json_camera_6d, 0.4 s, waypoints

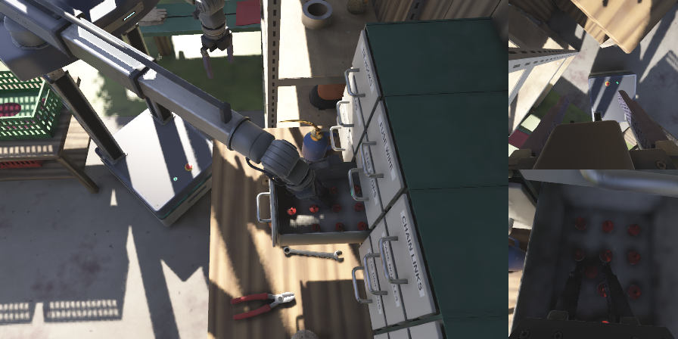R 176 71 881, 53 39 76, 3 88 -47, 29. L -108 -329 1142, 3 47 88, -68 65 -32, 80. Camera 1928, -3 -47 -88
{"right": {"position": [0.176, 0.071, 0.881], "rotation": [0.851, -0.273, -0.450, 0.031, 0.880, -0.474], "gripper": 0.029}, "left": {"position": [-0.108, -0.329, 1.142], "rotation": [0.729, 0.592, -0.344, -0.684, 0.654, -0.323], "gripper": 0.080}}

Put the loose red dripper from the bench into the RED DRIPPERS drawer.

{"right": {"position": [0.167, 0.045, 0.832], "rotation": [0.603, -0.393, -0.694, 0.031, 0.881, -0.471], "gripper": 0.029}, "left": {"position": [-0.108, -0.329, 1.142], "rotation": [0.729, 0.592, -0.345, -0.684, 0.654, -0.323], "gripper": 0.080}}
